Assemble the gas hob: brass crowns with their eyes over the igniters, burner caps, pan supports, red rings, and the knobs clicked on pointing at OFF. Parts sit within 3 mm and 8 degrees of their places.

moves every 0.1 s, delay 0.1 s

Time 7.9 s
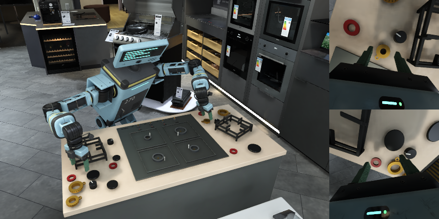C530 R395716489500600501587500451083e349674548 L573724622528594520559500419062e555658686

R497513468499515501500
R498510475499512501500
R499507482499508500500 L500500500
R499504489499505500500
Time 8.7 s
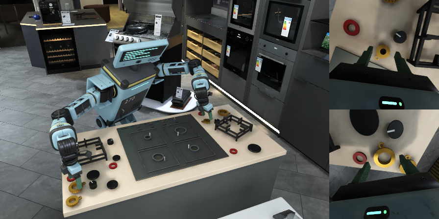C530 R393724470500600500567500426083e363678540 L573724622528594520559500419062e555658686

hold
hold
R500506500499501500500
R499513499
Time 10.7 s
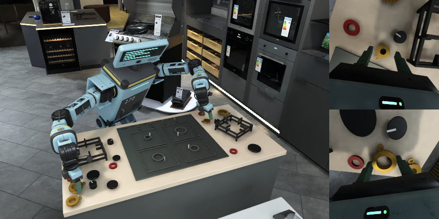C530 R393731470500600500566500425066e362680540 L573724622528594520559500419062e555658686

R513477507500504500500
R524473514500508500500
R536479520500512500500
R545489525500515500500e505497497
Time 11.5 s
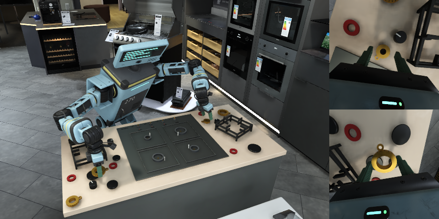C530 R421719486500600499538499407066e366678539 L573724622528594520559500419062e555658686

R549496527500517500500
R549496527500517500500
R549496528500516500500
R549497528500517499500
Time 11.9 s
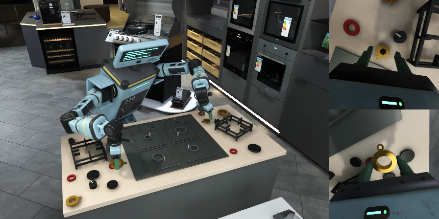C530 R442717498499600499514500401066e376680535 L573724622528594520559500419062e555658686

R549498528500517499500e534501494
R549498528500517500500
R549498527500516500500
R549499528500517500500
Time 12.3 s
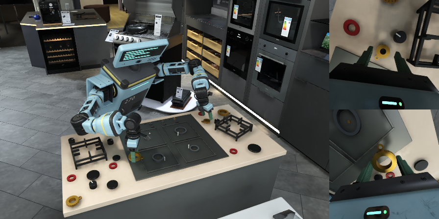C530 R464716510500600500489500401066e391681533 L573724622528594520559500419062e554657686

R547499527500517499500e539496500
R546500526500516499500e538492502
R539502522500513500500e534496504
R531504518500510500500
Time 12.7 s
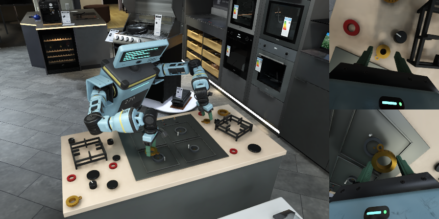C530 R484716521500600500465500406066e408680533 L573724622528594520559500419062e555658686

R518508510500506500500
R507509504500503499500
R501507501
hold
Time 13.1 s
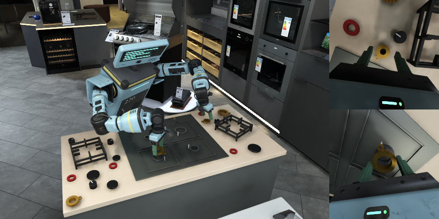C530 R490720525500600500458500409066e416681534 L573724622528594520559500419062e555658686

hold
hold
R500505500
R500510499
R500513498
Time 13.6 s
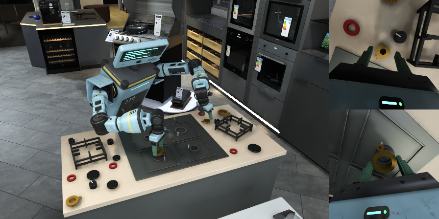C530 R491721525500600500458500409066e416682534 L573724622528594520559500419062e555658686

R501513499
R500512500
R500511500
R500507500
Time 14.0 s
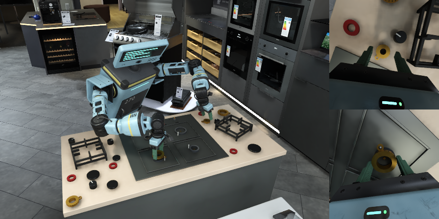C530 R491727525500600500458500409066e415685535 L573724622528594520559500419062e555658686

R500503500
R500501500
hold
hold
L500507500500501500500
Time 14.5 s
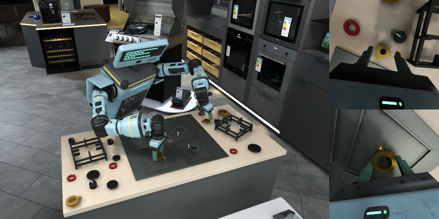C530 R491729525500600500458501409066e415686535 L573724622528594520559500419062e555658686

L500513501
L501516501
L501515500
L500510500
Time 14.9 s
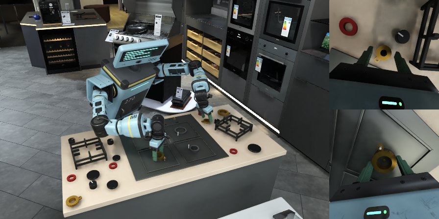C530 R491729525500600501458501409066e415686535 L573729622528594520558500419062e555660686

L500505500
hold
hold
R500501500499500500515 L500500500500500500470
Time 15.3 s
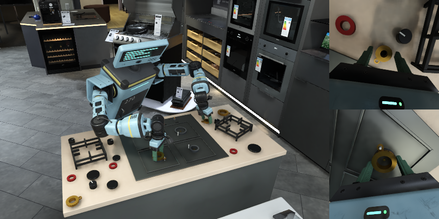C530 R491729525500600501458501409066e415686535 L573731622528594520558500419062e555661686

hold
hold
hold
hold
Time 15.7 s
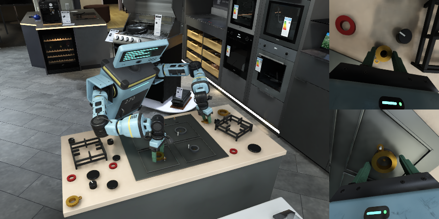C530 R491729525500600500458500409081e415686535 L573731622528594520558500419045e555661686

hold
R499493499500501500500 L499494500
R496487497500502500500 L497487499500502500500
R486484489500506499500 L489481494500507500500
R474485479499512499491 L479480490500512500500e496486497
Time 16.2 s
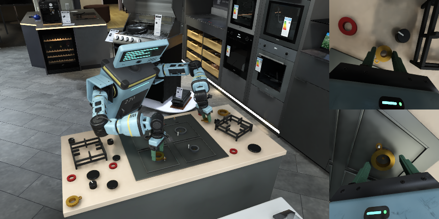C530 R490726524500600500456500410081e415685534 L572728622528594519556500417045e555660686

R464490471499516499500 L472484486500516500500e494485493
R459495467499518498500 L469491484500518500500e494489492
R457499466499519498500 L469496484500519500500e495495491
R458497465498519498500 L469494484500519500500
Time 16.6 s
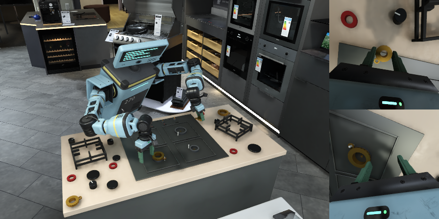C530 R473722511503600498435500424072e402683533 L560722616532594512534500406045e553655684

R458498466498519499500 L469495485500518500500
R457498466498520499500 L468496484500518500500
R457499466497519499500 L468496484500519500500
R457500465497519499500 L469496484500519500500
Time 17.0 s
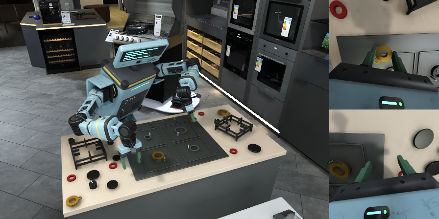C530 R455721496504600494416500446072e387682533 L546720609535594503507500400045e551653680

R457500465497519499500 L469496484500519500500
R458500466497519499500e481494504 L468497484500519500500
R457501466497519499500e483494504 L468497485500519501500
R458501466497519499500 L469497485500518501500
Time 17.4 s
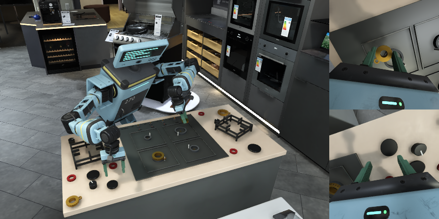C530 R437721481503599489404500472072e377680535 L533719602534594492478500402045e547652674

R458502466498519500500 L469498485500518500500
R458501465497519500500 L468497484500519500500
R458502466497519500500 L469497484500519500500
R457502466497519501500 L469498485500519500500
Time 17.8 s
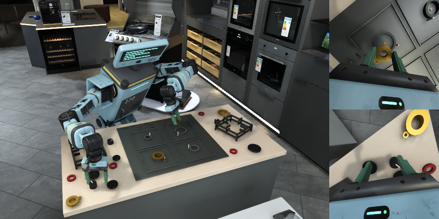C530 R418722466500599485400500501072e374679536 L519718595530594484452500412045e544652668

R459503467497519501500 L469498484499519500500
R462503468497518501500 L469498484499518500500
R468502473497515501500 L469498485500518500500e487497486
R477501481498510501500 L469498485500519500500e487499486
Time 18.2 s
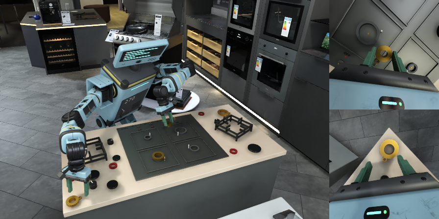C530 R400723452495598483404500529072e379679535 L506717588524594476429500430045e539652662

R487500489498506501500 L469498485500519500500e488503486
R495500495 L469499485500519500500e488505486
R498500498 L469498484499519500500e486504485
L468499484499519500500e486504486
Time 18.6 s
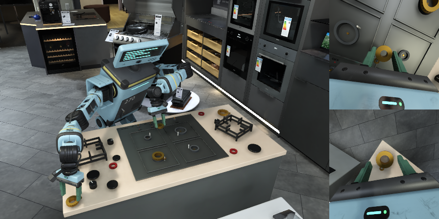C530 R395724448493598481407500536072e385677533 L492717581517594470412500453045e534653656

L469499484500518500500
L470500485500518500500
L472502486500517500500
L476505489500514500500
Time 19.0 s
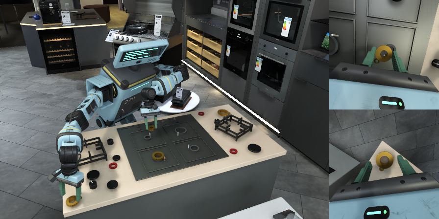C530 R395724448493598481407500536072e385677533 L479717574508594466402500479045e527655649

L485507493500509500500
L494508497
L499507499499501501500
hold
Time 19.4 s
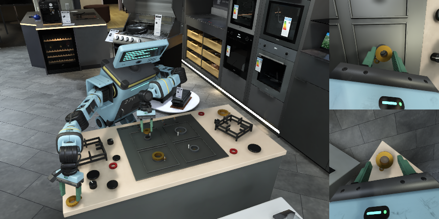C530 R395724448493598481407500536072e385677533 L473720572504594466401500490045e523658646

L501501500500500500500
hold
hold
hold
